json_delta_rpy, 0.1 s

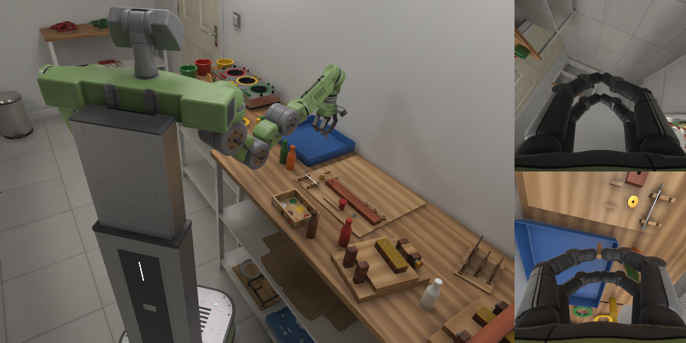R 577 -492 175, 1 0 -100, -85 52 0, 4, tips 19 -11 130, 18 9 130, -18 6 129, -18 -6 129. L 358 549 263, 61 35 -71, -74 57 -35, 0, tips 18 8 146, 18 -5 146, -18 -6 146, -18 7 146. Base. Camera -829 -497 961, 79 16 -59, 23 -97 4

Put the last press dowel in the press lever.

{"right": {"position": {"x": 0.0, "y": -0.7, "z": -0.4}, "grip": 0.00}, "left": {"position": {"x": 0.0, "y": -0.8, "z": 0.4}}, "base": {"forward": 0.0, "left": 2.3, "turn_left": -0.5}}
